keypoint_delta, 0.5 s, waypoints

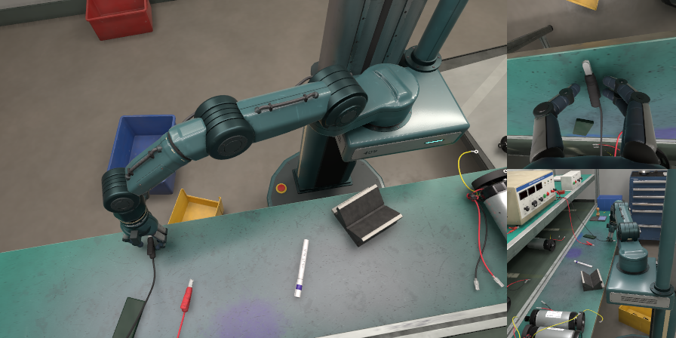R -291 780 211, -6 98 -18, 100 7 6, 30, tips 0 -23 122, 10 22 123, -10 22 123. Camera 799, -4 89 46, 100 5 0

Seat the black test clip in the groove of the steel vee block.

R500501500512500500488498499t500507500i500494500m500493500
